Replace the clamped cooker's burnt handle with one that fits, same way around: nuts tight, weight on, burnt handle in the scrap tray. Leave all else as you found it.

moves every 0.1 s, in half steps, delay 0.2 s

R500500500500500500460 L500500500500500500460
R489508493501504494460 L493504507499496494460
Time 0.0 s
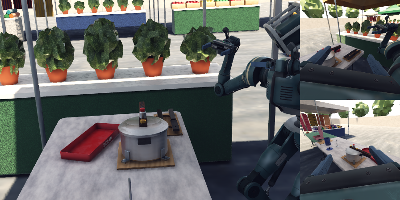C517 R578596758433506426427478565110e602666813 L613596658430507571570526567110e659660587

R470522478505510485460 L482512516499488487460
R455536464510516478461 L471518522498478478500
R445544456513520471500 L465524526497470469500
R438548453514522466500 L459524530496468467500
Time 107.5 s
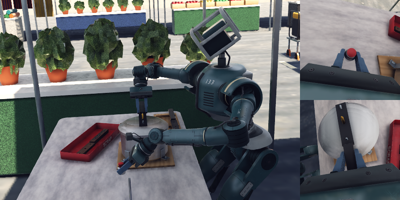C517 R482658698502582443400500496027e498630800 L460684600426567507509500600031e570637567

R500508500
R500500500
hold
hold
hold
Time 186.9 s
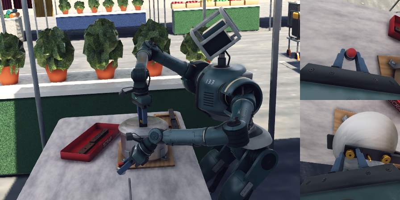C517 R484655660500600501457499590034e492589732 L460684600426567507509500600031e570637567

R500500500499388498500
R500500500499386498500
R500500500499388498500e489520502
R500500500500388500500
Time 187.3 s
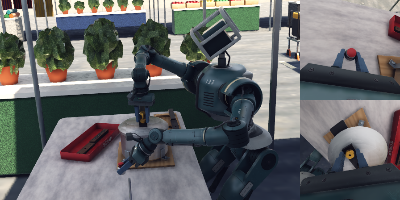C517 R484655660500600501402500519034e489594734 L460684600426567507509500600031e570637567

R500500500500388500500
R500502500499388498500
R500500500499388498500
R500500500499386498500e494516501
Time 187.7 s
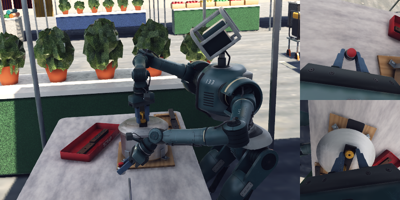C517 R484655660499600501420500440034e487599734 L460684600426567507509500600031e570637567

R500500500499388498500
R500500500500388500500
R500500500500388500500
R500500500499388498500
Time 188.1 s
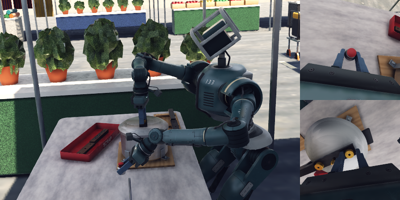C517 R484655660500600500491500400034e485603734 L460685600426567507509500600031e570637567

R500500500499388498500e496514500
R500500500499388498500
R502500499500402500466
R500500500500464500500
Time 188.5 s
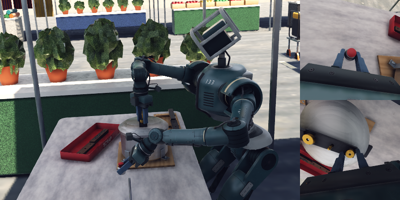C517 R484655660500600500568500426034e484607734 L460685600426567507509500600031e570637567

R500500500500532500500
R498500501501582502500
R498500501501604502500e506478501
R500500500501610502500
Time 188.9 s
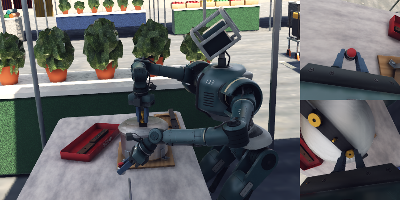C517 R484655660500600500586500449025e483609734 L460684600426567507509500600031e570637567

R500500500501612502500
R500500500501614502500
R500500500501614502500
R502500499503612501500e510476496
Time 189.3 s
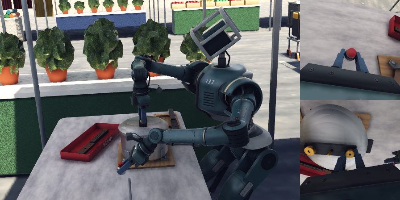C517 R484655660500600499524499403024e484605735 L460684600426567507509500600031e570637567

R502500499503612501500
R501500497503612501500
R501500497501612502500
R501500497501612502500
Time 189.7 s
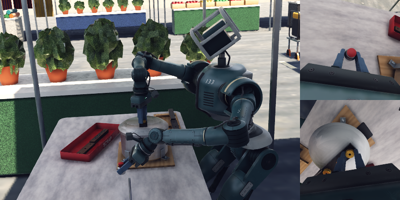C517 R484656660500600500443500418024e486600735 L460684600426567507509500600031e570637567

R500500496501610502500e515474493
R500500496501596502500
R498500497501574502500
R498500497500542500500
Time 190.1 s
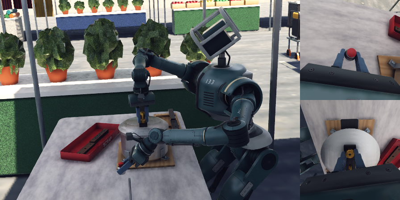C517 R484656660500600501401500486024e488596734 L460684600426567507509500600031e570637567

hold
hold
hold
R497500495498540501500
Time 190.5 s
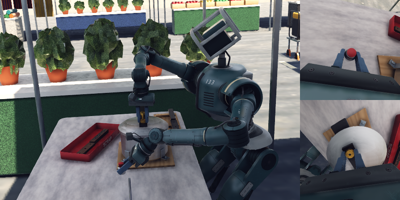C517 R484656660500600501402500521024e489594734 L460684600426567507509500600031e570637567

R498500497499580503500
R497500495501602502500e516474492
R497500495501608502500
R495500496500612504500
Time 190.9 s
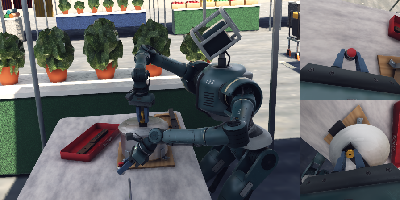C517 R484656660501600501412500548024e490592734 L460684600426567507509500600031e570637567

R496500498500612504500
R496500498502612503500
R494500499502614503500e527468486
R494500499502614503500
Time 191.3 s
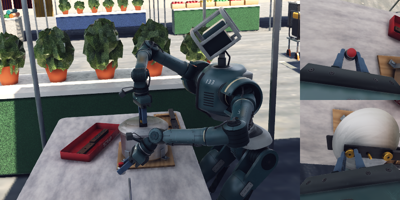C517 R484656660501600500475501597024e494587733 L460684600426567507509500600031e570637567

R497500499501614502500
R502500499500472500500
hold
hold
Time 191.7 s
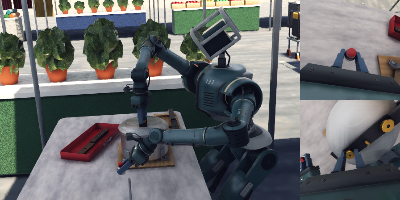C517 R484656660501600499554500584025e499581731 L460684600426567507509500600031e570637567

hold
hold
R502500499499526498500
R502500499500552500500
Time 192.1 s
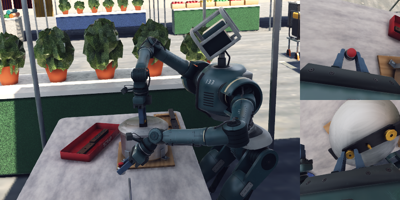C517 R484656660500600500524500597024e497583731 L460684600426567507509500600031e570637567

R502500499502560499500
R502500499502558499500
R502500499500552500500
R500500500501544502500e518484491
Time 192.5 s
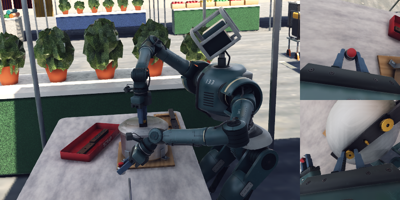C517 R484656660501600500551500586024e498581731 L460684600426567507509500600031e570637567

R500500500501538502500
R500500500500530500500
R500500500500518500500
hold
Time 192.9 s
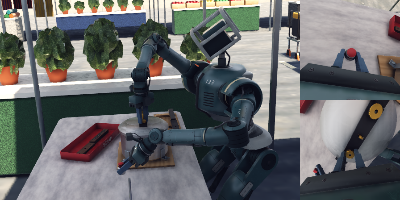C517 R484656660500600499576500565025e501578729 L460685600426567507509500600031e570637567

R500500500
hold
R500500500500500500521
hold
hold
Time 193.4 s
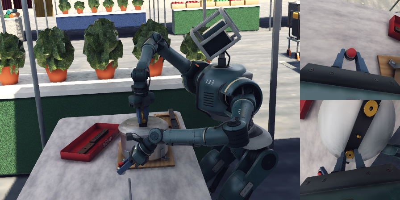C517 R484656660500600499580500560025e502578729 L460684600426567507509500600031e570637567

hold
hold
hold
R500496500 L500494500
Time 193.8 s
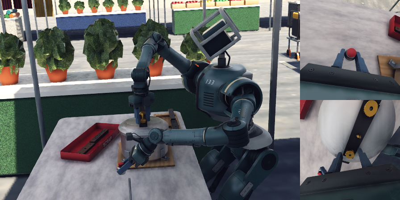C517 R484656660500600499580500560046e502578729 L460684600426567507509500600031e570637567

R500476500 L500468500
R498454504500498500534 L500434500500502500500
R490440530505488504500 L501404502
R477440559510474508500 L501390506500502500500
